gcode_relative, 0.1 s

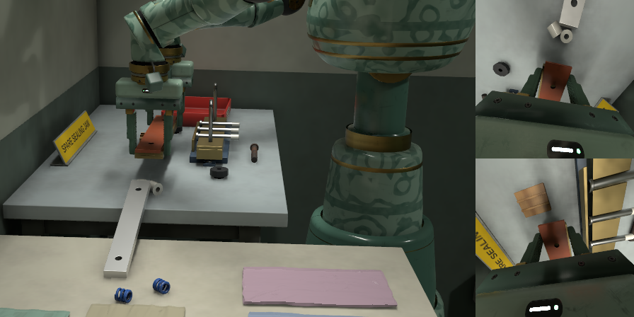R 426 -92 862, 1 0 -100, -100 0 -1, 50. L 426 131 862, 0 0 -100, 100 0 0, 50. Base. Camera 249 1390 1202, 2 -96 -27, -100 -2 3

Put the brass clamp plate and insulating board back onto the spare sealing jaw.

T1 G91 G1 X-0.2 Y-0.2 Z12.3 A0.0 B0.0 C0.0 S39.7
T2 G91 G1 X0.2 Y-0.1 Z12.6 A0.0 B0.0 C0.0 S39.7
